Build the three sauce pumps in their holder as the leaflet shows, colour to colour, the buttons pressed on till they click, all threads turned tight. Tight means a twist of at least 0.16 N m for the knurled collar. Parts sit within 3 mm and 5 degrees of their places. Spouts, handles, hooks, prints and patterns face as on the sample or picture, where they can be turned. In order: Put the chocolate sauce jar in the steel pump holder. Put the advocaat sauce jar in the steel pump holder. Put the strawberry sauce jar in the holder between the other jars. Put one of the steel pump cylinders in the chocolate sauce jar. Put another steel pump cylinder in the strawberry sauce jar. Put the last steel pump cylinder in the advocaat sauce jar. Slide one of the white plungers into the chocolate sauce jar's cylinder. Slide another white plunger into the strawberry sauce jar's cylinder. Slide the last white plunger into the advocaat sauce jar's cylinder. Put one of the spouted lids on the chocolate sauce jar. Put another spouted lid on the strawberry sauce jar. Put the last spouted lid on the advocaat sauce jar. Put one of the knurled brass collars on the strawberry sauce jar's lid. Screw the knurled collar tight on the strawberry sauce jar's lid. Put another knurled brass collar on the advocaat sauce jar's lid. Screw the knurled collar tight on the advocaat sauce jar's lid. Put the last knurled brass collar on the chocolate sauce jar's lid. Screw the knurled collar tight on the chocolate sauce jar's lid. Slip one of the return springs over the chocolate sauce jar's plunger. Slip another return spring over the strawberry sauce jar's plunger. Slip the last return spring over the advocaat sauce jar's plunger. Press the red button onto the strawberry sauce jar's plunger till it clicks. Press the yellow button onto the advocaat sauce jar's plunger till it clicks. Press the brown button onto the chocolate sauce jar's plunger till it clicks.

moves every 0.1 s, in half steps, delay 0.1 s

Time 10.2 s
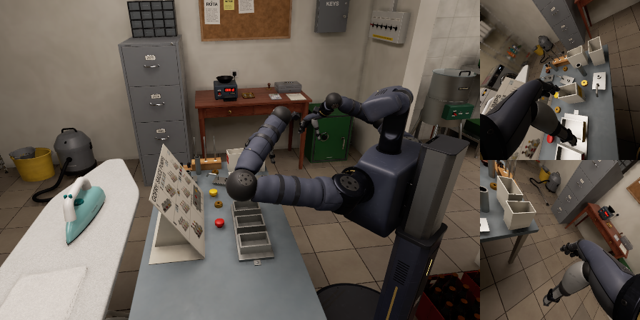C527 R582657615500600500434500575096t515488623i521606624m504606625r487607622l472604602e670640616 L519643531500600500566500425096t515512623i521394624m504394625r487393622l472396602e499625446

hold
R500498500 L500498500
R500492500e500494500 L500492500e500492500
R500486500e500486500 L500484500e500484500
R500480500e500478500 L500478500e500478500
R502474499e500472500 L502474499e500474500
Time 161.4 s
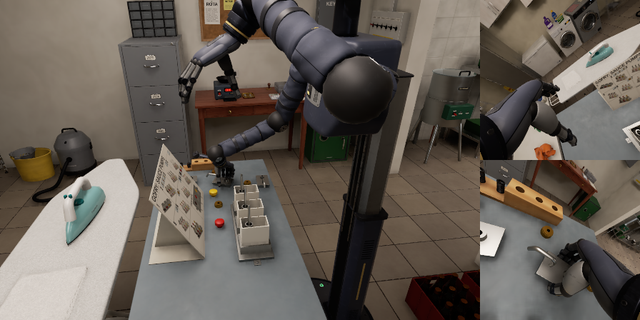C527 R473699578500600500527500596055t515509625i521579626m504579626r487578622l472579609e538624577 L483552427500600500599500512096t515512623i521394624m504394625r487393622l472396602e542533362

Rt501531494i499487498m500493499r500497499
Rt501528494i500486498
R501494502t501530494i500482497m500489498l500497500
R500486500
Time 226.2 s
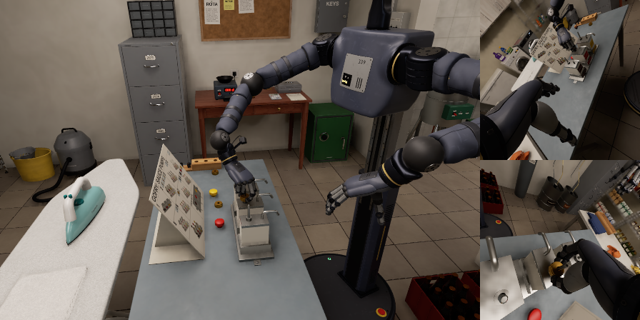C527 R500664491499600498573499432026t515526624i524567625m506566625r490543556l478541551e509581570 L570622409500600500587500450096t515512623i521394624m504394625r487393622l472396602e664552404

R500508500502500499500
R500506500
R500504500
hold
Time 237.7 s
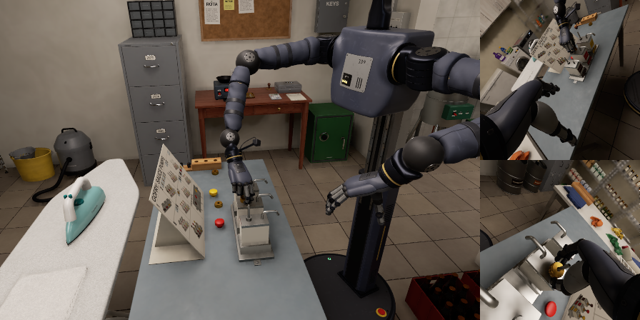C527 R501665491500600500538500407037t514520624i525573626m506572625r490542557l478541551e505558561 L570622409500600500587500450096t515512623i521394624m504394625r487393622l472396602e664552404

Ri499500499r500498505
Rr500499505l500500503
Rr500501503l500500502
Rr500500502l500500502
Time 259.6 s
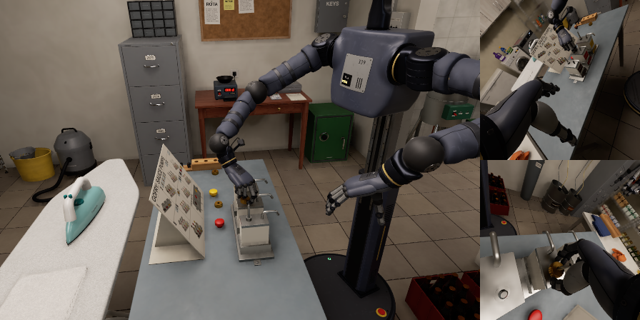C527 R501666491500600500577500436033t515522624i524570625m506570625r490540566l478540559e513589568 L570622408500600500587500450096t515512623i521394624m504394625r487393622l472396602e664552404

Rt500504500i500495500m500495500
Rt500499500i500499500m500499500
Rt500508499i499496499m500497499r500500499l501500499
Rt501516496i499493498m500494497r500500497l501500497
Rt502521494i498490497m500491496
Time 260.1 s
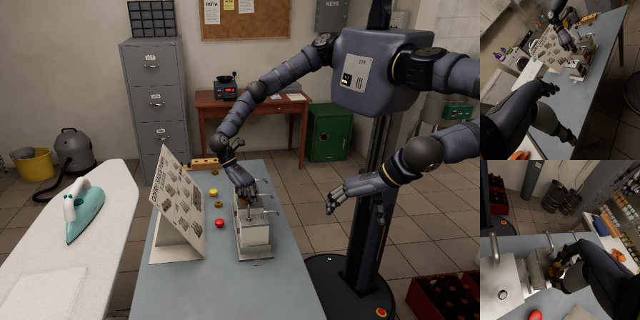C527 R501666491500600500577500436029t515524624i524567626m506568626r490540565l479539559e513589568 L570622409500600500587500450096t515512623i521394624m504394625r487393622l472396602e664552404

R498500501500516500500m500491496r500500497
R501500502500536500500t501521494i498488497m500489496r500500497l501500498
R501500502501558502500t502522493m500488496l501501498
R501500502501574502500r500500497l500501498
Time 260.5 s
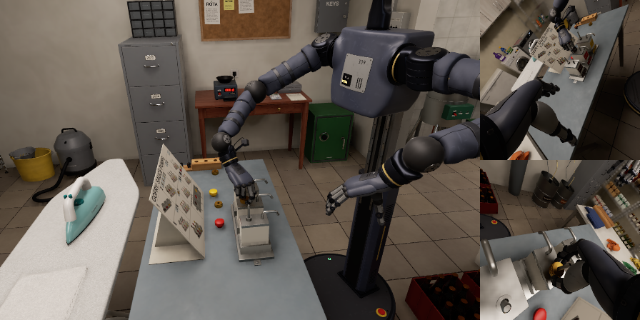C527 R501666491500600500564500423026t515526624i524567625m506567625r490540561l479540556e513590572 L570622408500600500587500450096t515512623i521394624m504394625r487393622l472396602e664552404

R500500503500578500500l500500498e489484560
R501500502499572498500r500501497l500500498
R500500500499564498500e495490529
R501500502500558500500m499488496r500501498l500501498
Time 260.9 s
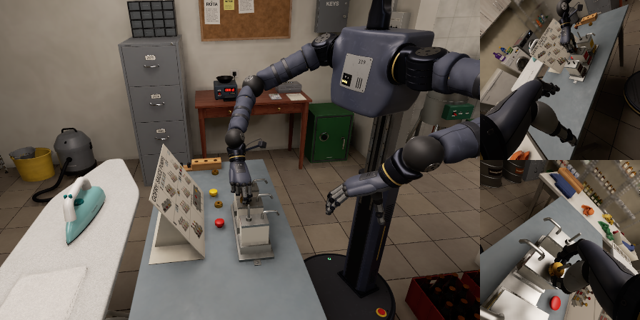C527 R501666491500600500515501401026t515526624i524567625m507567625r490541558l479540553e511587585 L570622409500600500587500450096t515512623i521394624m504394625r487393622l472396602e664552404

R503502500502560499500
R503502500502562499500
R501500502500564500500r499501499l500501499
R500502500500570500500
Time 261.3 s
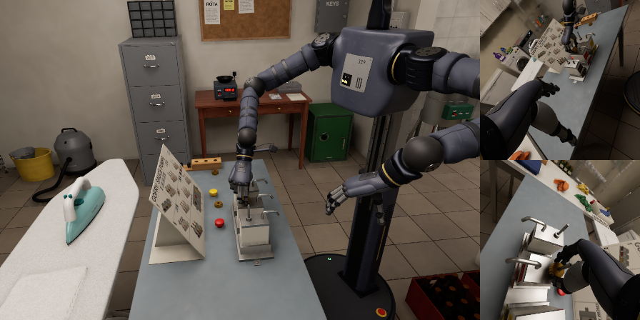C527 R501666491500600500471501404026t514526624i524566625m506567625r490541557l478541551e512590589 L570622409500600500587500450096t515512623i521394624m504394625r487393622l472396602e664552404

R500502500500588500500
R500500500501602502500
R500500500503606500500e547560444
R500500500503606500500
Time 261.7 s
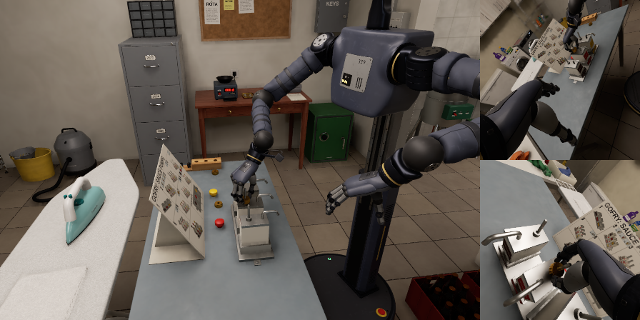C527 R501666491500600500418500443026t514526624i524566626m506567625r490542556l478542551e522604587 L570622409500600500587500450096t515512623i521394624m504394625r487393622l472396602e664552404

R499500498503608500500e545538412
R502500499502608499500
R502500499502606499500t504523494r500501500
R503500500503600500500e542504402
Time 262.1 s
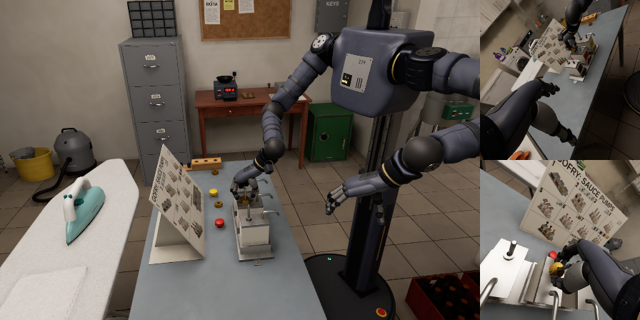C527 R501666490500600499402501518026t514526624i524566625m506567625r490542556l478542551e531612570 L570622409500600500587500450096t515512623i521394624m504394625r487393622l472396602e664552404

R503500500503584500500
R503500500503560497500e515486439
R504500502503530497500
hold
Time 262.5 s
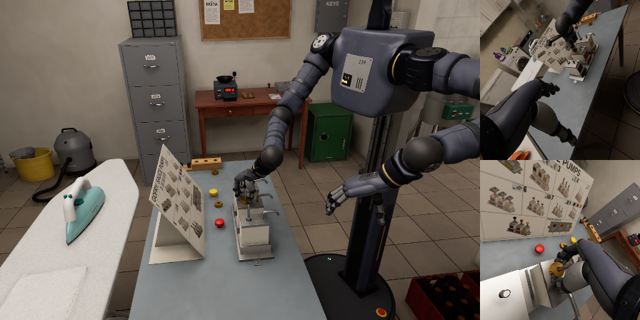C527 R501666490500600499425500566026t515526625i524566626m506567625r490543556l478542551e538612553 L570623408500600500587500450096t515512623i521394624m504394625r487393622l472396602e664552404

hold
hold
hold
hold
hold
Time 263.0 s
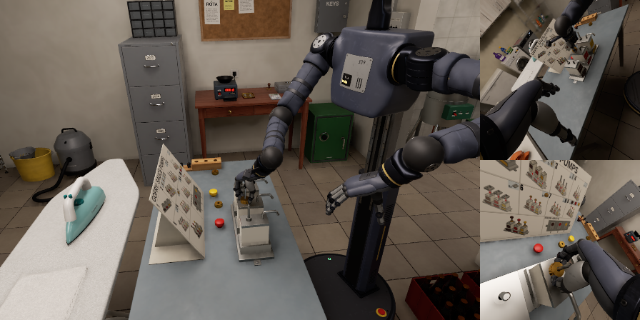C527 R501666491500600500425500567026t515526625i524567626m506567625r490543556l478542551e538611552 L570622409500600500587500450096t515512623i521394624m504394625r487393622l472396602e664552404

hold
R502500499t502514496i499493498m500493497
R502500499500496500500t500502500i500499500m500499500e491494505
R502500499500492500500t500499500i500501500m500501500e483490511
R500500500500486500500t500497500i500502500m500502500e483494517
R500500500499468498500t500497500i500503500m500503500
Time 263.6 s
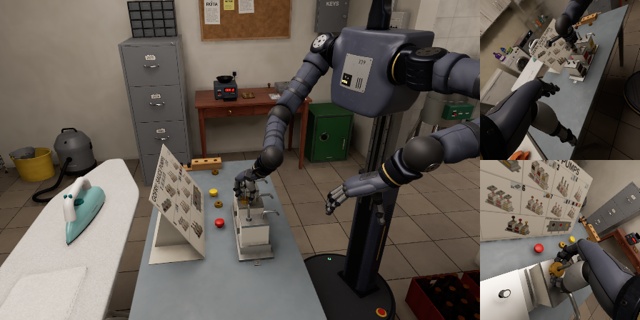C527 R501666490500600500423500564029t515525625i524568626m506568626r490543556l478542551e536610553 L570622409500600500587500450096t515512623i521394624m504394625r487393622l472396602e664552404

R500500500499448498500t500494500i500506500m500506500r500499501l500499501
R500500503500420500500t500496500i500505500r500498504
R500500503500398500500i500502500m500502500r500499503l501498505
R500500503500388500500r500499507l501499503
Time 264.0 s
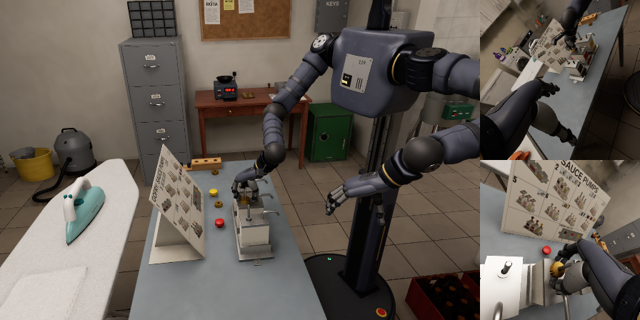C527 R501666490500600500405500530040t515520625i524574626m506574626r490542558l478541552e531611563 L570622408500600500587500450096t515512623i521394624m504394625r487393622l472396602e664552404

R500500503499384498500l501499506
R500500503499384498500t500501500r500499505e451450589
R498498501497386500500r500500502l500499504
R498498501497396500500r500500501
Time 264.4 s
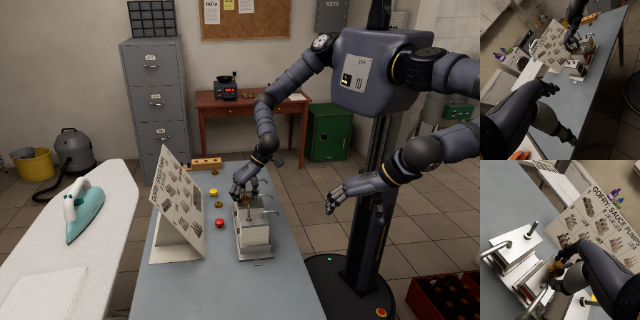C527 R501667491500600501415501448040t515519625i524574626m506574626r490540565l479539558e521604583 L570622409500600500587500450096t515512623i521394624m504394625r487393622l472396602e664552404

R500498500499406498500r500500501e455430518
R497498500499418498500
R494498499499434498500
R494498499499444498500
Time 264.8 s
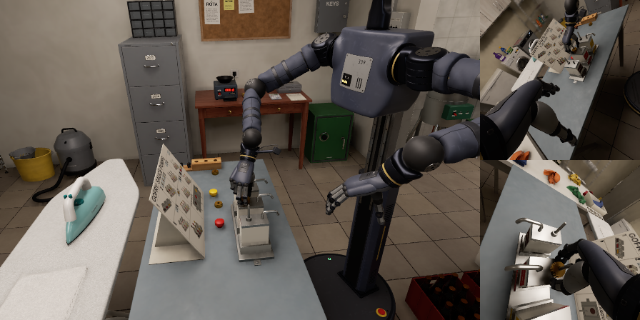C527 R502667491500600501470501405039t515520625i524574626m506574626r490540566l478539560e512590589 L570622409500600500587500450096t515512623i521394624m504394625r487393622l472396602e664552404

R496498498499448498500
R496498498500448500500
R499498498500444500500
R500498500498440501500e519542482
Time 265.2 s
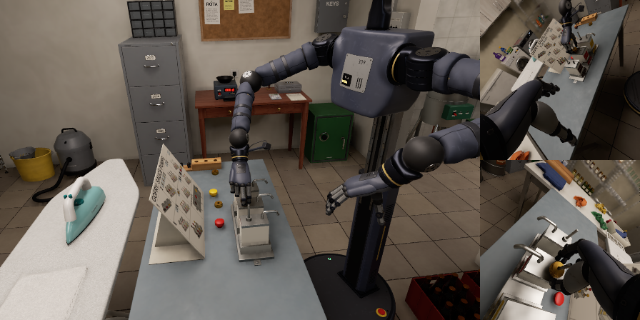C527 R501667491500600501510501401039t515520625i524574626m506574626r490540566l478539560e509582584 L570622409500600500587500450096t515512623i521394624m504394625r487393622l472396602e664552404

R503500500497438500500e525550477
R501500502499436498500e520538458
R500498500500434500500
R500500500500442500500
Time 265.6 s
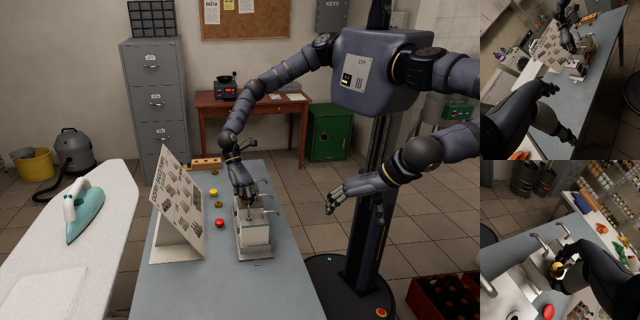C527 R501666491500600500553500415039t515520625i524574626m506574626r490540566l478539560e513591578 L570622409500600500587500450096t515512623i521394624m504394625r487393622l472396602e664552404

R499500498500468500500
hold
hold
hold
